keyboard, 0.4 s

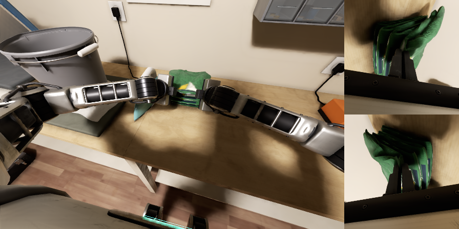R 128 343 419, -6 58 81, -15 80 -58, 4. L 10 343 444, 41 58 71, 14 -81 57, 3. Base. Head 12 49. Camera 429, 0 76 66, 100 0 0

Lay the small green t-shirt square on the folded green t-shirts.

R> a1 s4 k1 z14 L> a1 s4 k2 z15
